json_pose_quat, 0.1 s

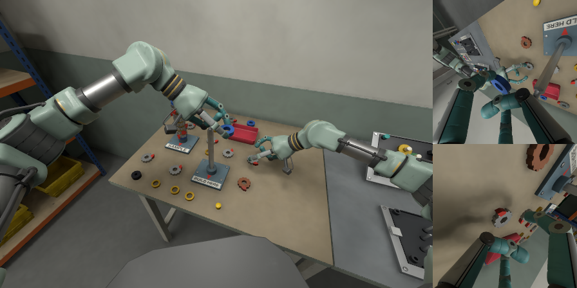R 557 -256 38, 39 55 -74, 43 60 67, 65, tips 0 28 102, 41 23 147, -41 24 147. L 487 -87 248, -20 -68 -71, 19 68 -70, 41, tips 0 -28 103, 25 -11 151, -27 -12 151. Base. Head -9 43. Camera 109 -15 554, 72 -11 -68, -15 -99 0
{"right": {"position": [0.557, -0.256, 0.038], "rotation": [0.110, 0.286, 0.888, 0.343], "gripper": 0.065, "thumb": [0.000, 0.028, 0.102], "index": [0.041, 0.023, 0.147], "middle": [-0.041, 0.024, 0.147]}, "left": {"position": [0.487, -0.087, 0.248], "rotation": [0.055, -0.126, -0.916, 0.377], "gripper": 0.041, "thumb": [0.000, -0.028, 0.103], "index": [0.025, -0.011, 0.151], "middle": [-0.027, -0.012, 0.151]}, "base": [0.000, 0.000, 0.000], "head": [-0.155, 0.747]}

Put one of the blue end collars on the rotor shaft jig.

{"right": {"position": [0.558, -0.255, 0.032], "rotation": [0.110, 0.286, 0.889, 0.342], "thumb": [0.000, 0.028, 0.101]}, "left": {"position": [0.525, -0.059, 0.266], "rotation": [0.050, -0.123, -0.915, 0.381], "gripper": 0.026, "index": [0.016, -0.010, 0.148], "middle": [-0.018, -0.010, 0.149]}}
